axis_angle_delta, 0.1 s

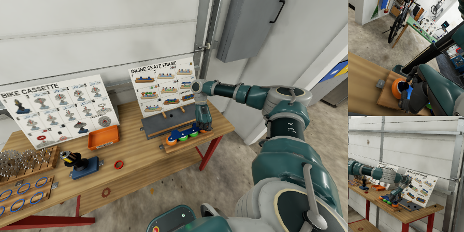R 425 -335 51, -1 1 -100, -98 18 1, 14, tips 17 26 106, 18 67 108, 6 44 74, -10 40 66, -21 39 60. Base. Head -23 48. Camera 127 -35 575, 62 -26 -74, -39 -92 0

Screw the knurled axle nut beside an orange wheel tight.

position: 0.0 -0.2 -0.1; rotation: -0.18 -0.11 0.98 3.1; thumb: 0.0 0.0 0.0; index: 0.0 0.0 0.0; middle: 0.0 0.0 0.0; ring: 0.0 0.0 -0.1; little: 0.0 0.0 0.0
base: 0.0 0.0 0.0
head: 0.1 0.0
